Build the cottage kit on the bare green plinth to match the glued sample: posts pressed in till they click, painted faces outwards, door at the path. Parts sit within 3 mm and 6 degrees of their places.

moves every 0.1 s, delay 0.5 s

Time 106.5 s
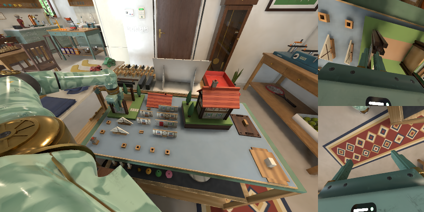C542 R620576182500600500534500594110e576500128 L438616371500600499514501599016e395541317 E539542

L524471507499494500500
L524483507499494500500
L519492506500495500500
L513498504500496500500
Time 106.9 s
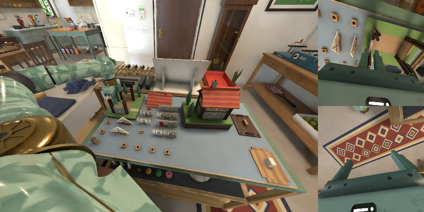C542 R620576182500600500534500594110e576500128 L438601372500600500513500599016e393540315 E539542

L511500503500497500500
L517503505500495500500
L524508507501493500500
L523520507501494501500e516500514
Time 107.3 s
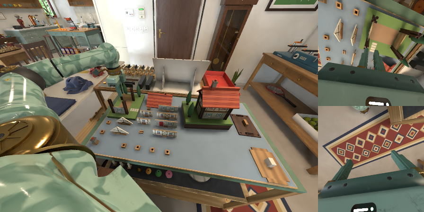C542 R620576182500600500534500594110e576500128 L447590374501600499505501600016e398539320 E539542

L518531506500495500500
L509535503
L503536501
L500527500501500500500
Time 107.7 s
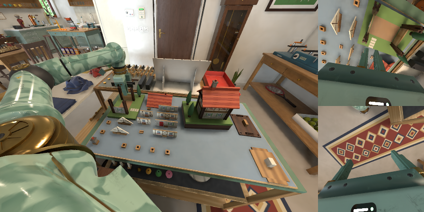C542 R620576182500600500534500594110e576500128 L454591377500600499498501600016e402539324 E539542

L500516499
L500507499
hold
hold
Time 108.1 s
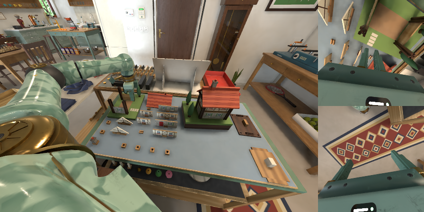C542 R620576182500600500534500594110e576500128 L460604379500600499492501600016e408541329 E539542

hold
B501499495
B502496480
B503492463
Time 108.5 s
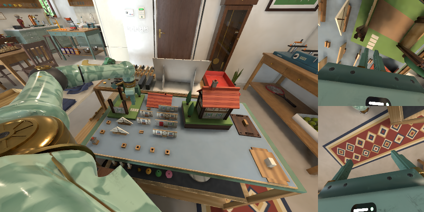C542 R620576182500600500534500594110e576500128 L460610379500600500492500600016e409542329 E539542

B504489450
B505489447
B504490453
B503493469
L498500500
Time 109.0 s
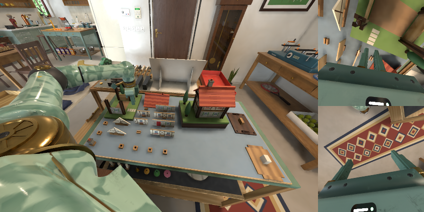C542 R620575182500600500534500594110e578500129 L460610379500600500492500600016e407542328 E539542

hold
hold
hold
hold
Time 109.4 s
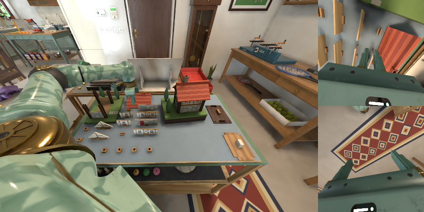C542 R620576182500600500534500594110e576500129 L460610379500600500492500600016e407542328 E539542

L501496500
L502493501500500500504
L509494502500501500500
L518497504500501500506
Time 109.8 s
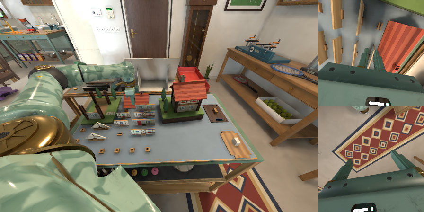C542 R620576182500600500534500594110e576500128 L460610379500600500492500600016e409542329 E539542

L527501506500502500500
L532504508500503500504
L530507507
L524508505500501500500
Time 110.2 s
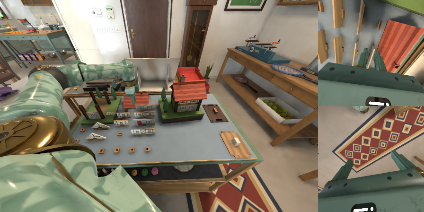C542 R620576182500600500534500594110e576500128 L461608379500600500492500600020e409542329 E539542

L513508503
L505508501
L501505500
hold
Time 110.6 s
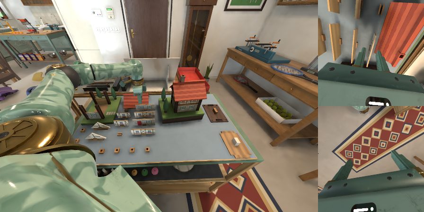C542 R620576182500600500534500594110e576500128 L473609382500600500495500600030e417543334 E539542

hold
L500503500501501499500
L499508500501501499494
L499515500
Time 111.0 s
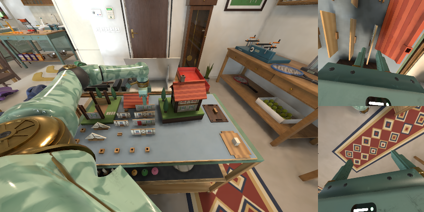C542 R620576182500600500534500594110e576500128 L478613383499600500496500600030e423545337 E539542

L500518500500500500496
L500516499
L500511500
hold
L500501500
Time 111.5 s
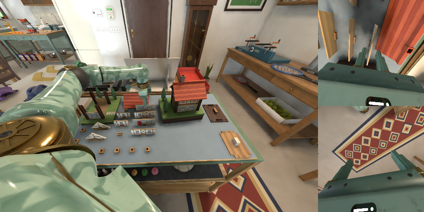C542 R620576182500600500534500594110e576500128 L478615383500600500497500600024e423546337 E539542

hold
L499500499500500500480
hold
hold
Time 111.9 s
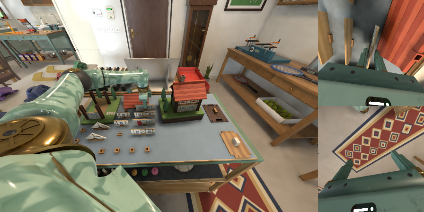C542 R620576182500600500534500594110e576500128 L478622383500600500497500600020e424548337 E539542

L500499500
L500497500
L500494500
L500489500
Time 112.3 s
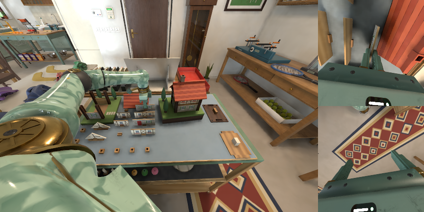C542 R620576182500600500534500594110e576500128 L478622383500600500497500600003e424548337 E539542

L500482500
L500481499
L500486499
L500492500
hold
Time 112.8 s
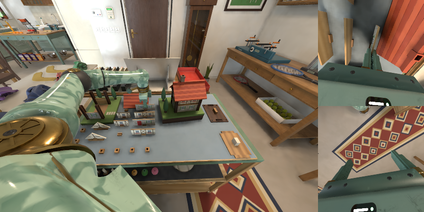C542 R620576182500600500534500594110e576500128 L478621383500600500497500600003e424548337 E539542

hold
hold
L499493499
L497486499500501500500
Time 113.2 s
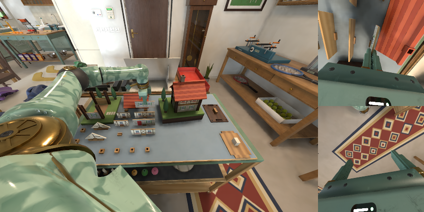C542 R620576182500600500534500594110e576500128 L478614383500600501497499600003e423546337 E539542

L490479498500505500500
L481474495500510500500
L468475492500516500500
L457478490500521500500
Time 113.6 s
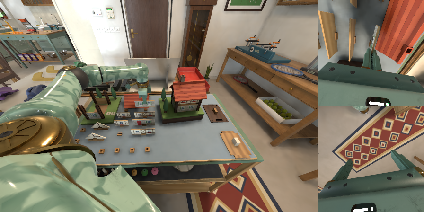C542 R620576182500600500534500594110e576500128 L478613383500600500497500600003e423545337 E539542

L451481489499524500500
L450481488499525501500
L450480488500525501500
L451480489500525501500
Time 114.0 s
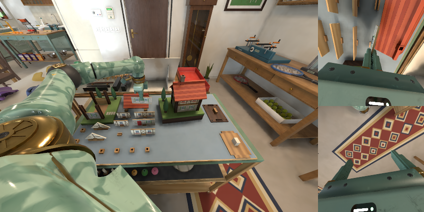C542 R620576182500600500534500594110e576500128 L472604382501600501507499600003e418543335 E539542

L450481489499525501500
L450482490499525501500
L448484492499526500500e480502475
L448487495500526500500e484505479
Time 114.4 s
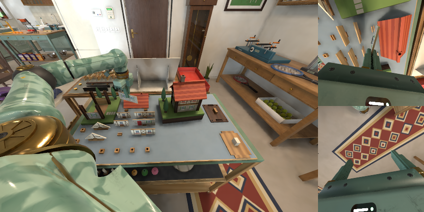C542 R620576182500600500534500594110e576500128 L451595377501600501542499591003e403540325 E539542

L447492500500526501500
L447495503500527501500
L447499507500526501500
L449501509500525501500
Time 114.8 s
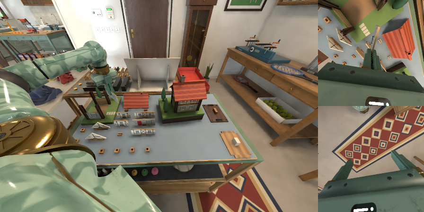C542 R620576182500600500534500594110e576500128 L430587372501600500572499569003e392538313 E539542

L457502508501521501500
L467504507501516501500
L480507505501510501500
L491509503500505501500
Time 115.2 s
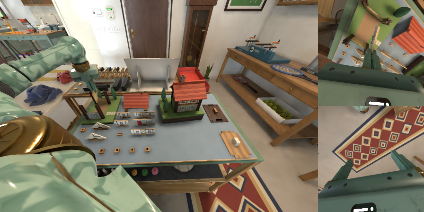C542 R620576182500600500534500594110e576500128 L408584373501600499593499536003e386540305 E539542

L497506501
hold
hold
L500502499
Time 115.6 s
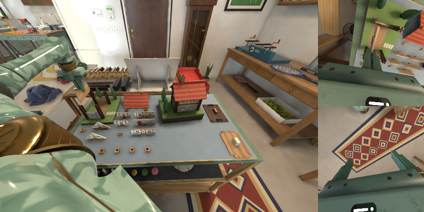C542 R620576182500600500534500594110e576500128 L391586376501600499600499508003e386541304 E539542

L499504499
L499505499
L500505500
L500505500
L500504500e499505500
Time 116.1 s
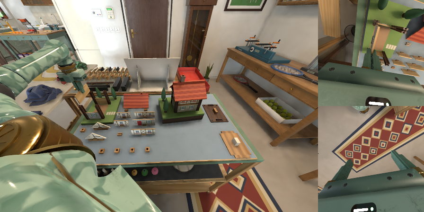C542 R620576182500600500534500594110e576500128 L390588376500600499600500505003e386541305 E539542

hold
hold
hold
L500505500
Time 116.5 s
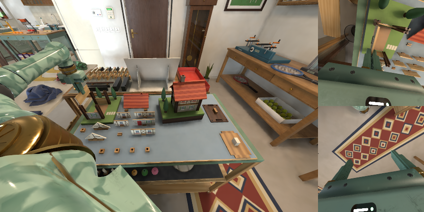C542 R620576182500600500534500594110e576500128 L389590376500600499600500506003e386541304 E539542

L500511500
L500518500
L500523500
L500524500
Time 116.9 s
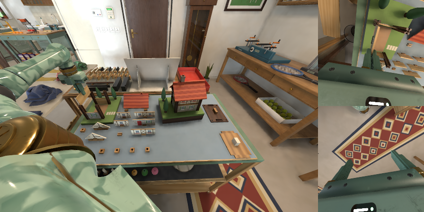C542 R620576182500600500534500594110e576500128 L389591376500600499600500506003e386543304 E539542

L500524500
L500525499
L500525499
L500522500
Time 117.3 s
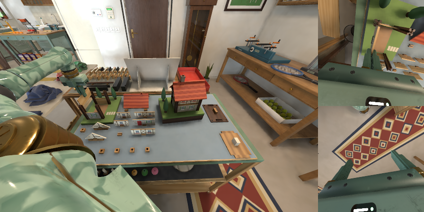C542 R620576182500600500534500594110e576500128 L389596376500600499600500506003e386543304 E539542

L500519500
L500514500
L499510500
L499506500
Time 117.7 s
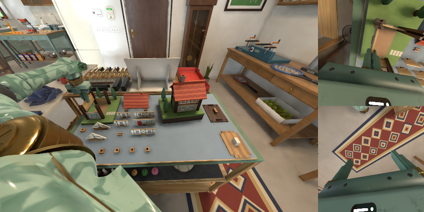C542 R620576182500600500534500594110e576500128 L389607376500600499600500506003e386544305 E539542

L500504500
hold
L500501500
hold
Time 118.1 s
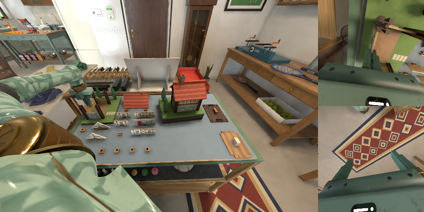C542 R620576182500600500534500594110e576500128 L389615376500600499600500506003e387544306 E539542

hold
L500500500500500500514
L500500499500500500513
hold
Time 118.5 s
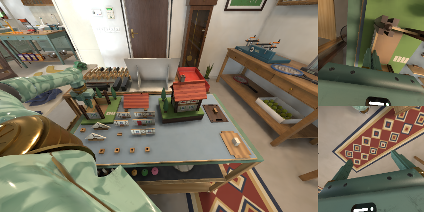C542 R620576182500600500534500594110e576500128 L389617376500600499600500506003e387544306 E539542

L500500500
L500497500
L500491500
L501484500500499500500
L503478499e498502496
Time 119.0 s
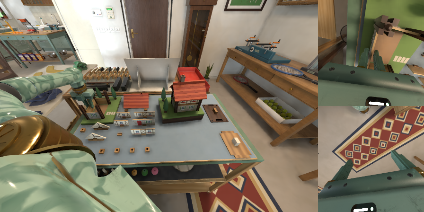C542 R620576182500600500534500594110e576500128 L389618376500600499600500506016e387544306 E539542

L510481498500495500505
L521490498500490500500
L533497497500485500500
L544499497500480500500
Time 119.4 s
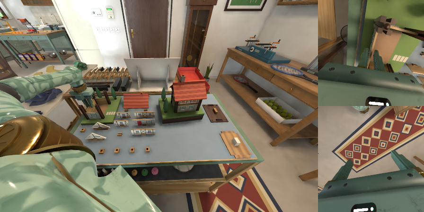C542 R620576182500600500534500594110e576500128 L389615376500600499600500506016e387544306 E539542

L550500495500477500504
L553501494500475499500
L553501493500474499500
L552500492500474499500
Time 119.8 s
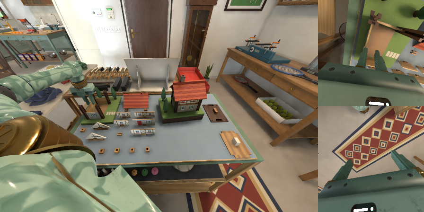C542 R620575182500600500534500594110e576500128 L396609375500600499599500517021e386544304 E539542

L552501489499475499504
L552501487499475499500
L550501485500475499500
L550500483500474500500
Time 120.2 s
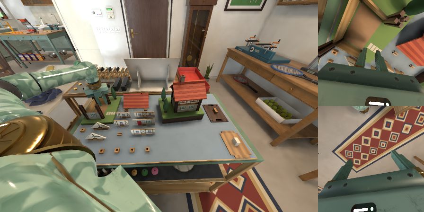C542 R620576182500600500534500594110e576500128 L417609373500600500587500549025e388542307 E539542

L549500480500475500500
L549501478500475499500
L547501477500475499504
L546500477500475499500e523498521
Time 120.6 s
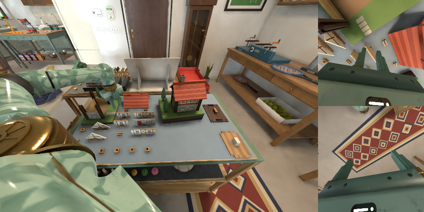C542 R620576182500600500534500594110e576500128 L439609368500600500563500578029e392541314 E539542

L542501479499478500497e524495520
L534501483499482500500
L522505488500488499500
L511508494500494499500
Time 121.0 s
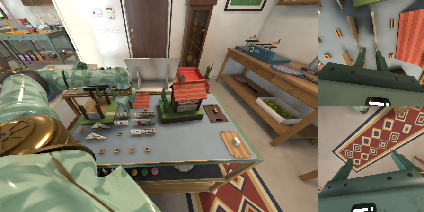C542 R620576182500600500534500594110e576500128 L461610360500600501530499595030e399541321 E539542

L504507497
L501504499500499500500
L500501500
hold
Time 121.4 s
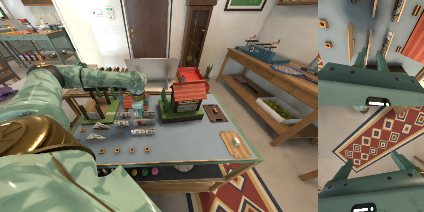C542 R620576182500600500534500594110e576500128 L477611352499600500500500600030e409540330 E539542

hold
hold
L500503500
L500508500500500500494
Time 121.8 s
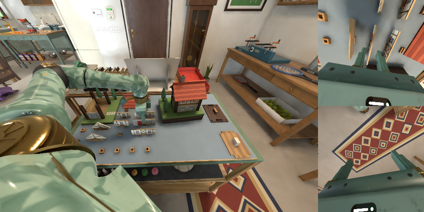C542 R620576182500600500534500594110e576500128 L479614351500600500496500600030e412541331 E539542

L499514499
L499518500500500499494
L500515500
L500510500
L500505499
hold
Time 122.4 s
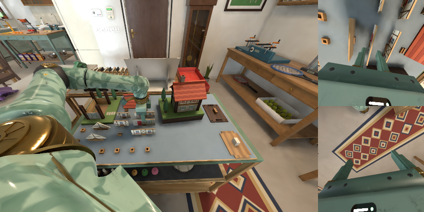C542 R620576182500600500534500594110e576500128 L479615351500600500496500600026e412541331 E539542

hold
L500499500500500500480
hold
hold
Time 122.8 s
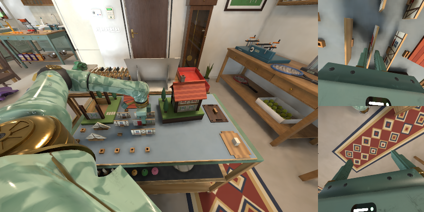C542 R620576182500600500534500594110e576500128 L479622351501600500496500600020e413543332 E539542

hold
hold
L500496500
L500492500
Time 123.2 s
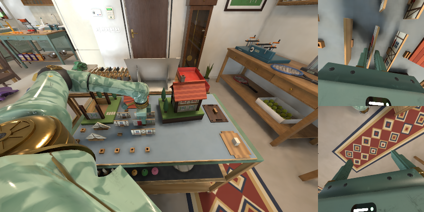C542 R620576182500600500534500594110e576500128 L479622350501600500496500600008e413543332 E539542

L499485500
L499481500
L499483499
L500489500
L500495500
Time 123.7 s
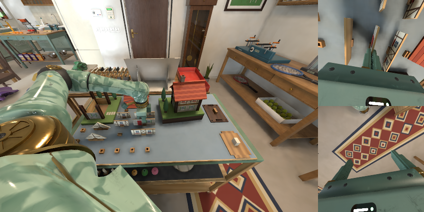C542 R620576182500600500534500594110e576500128 L479621351501600500496500600003e413543332 E539542

hold
hold
L500494500
L498487500500499500500
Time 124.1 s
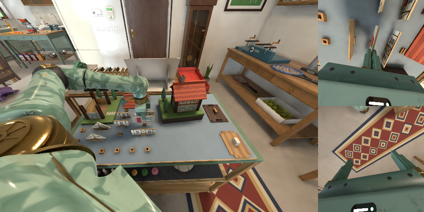C542 R620576182500600500534500594110e576500128 L479614351501600500496500600003e411542331 E539542

L491479503500494500500
L482475507500488500500
L470476512500480500500
L460481516499473500500
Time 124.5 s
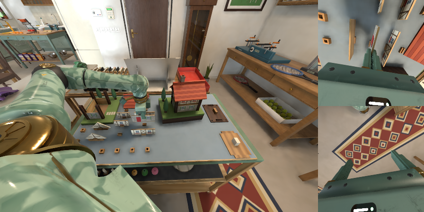C542 R620576182500600500534500594110e576500128 L479613351500600500496500600003e411541331 E539542

L455483518499469500500
L453482518500468501500
L453481518500468501500
L453482519500468500500e484504481
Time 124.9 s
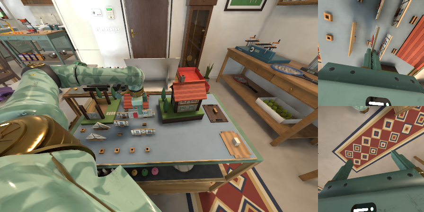C542 R620576182500600500534500594110e576500128 L473604353501600500484500599003e407540328 E539542

L453483519500468500500e487505484
L452482519500468501500e490504487
L453482519500468501500e492501491
L453482519500468501500e495500494
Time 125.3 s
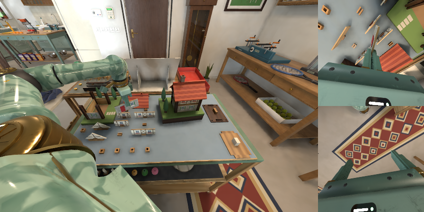C542 R620576182500600500534500594110e576500128 L454596360501600500442500581003e396540318 E539542

L456483517500470500500e498499497
L460487516500473500500e499500499
L469497513500479501500
L479507509500486501500
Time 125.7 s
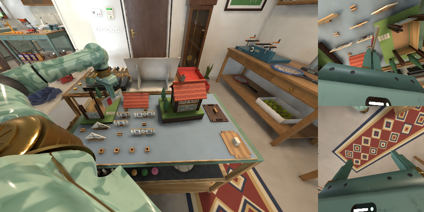C542 R620575182500600500534500594110e576500128 L434588368501600500411501545003e390541311 E539542

L489512505501492501500
L496512502
L499508500
hold
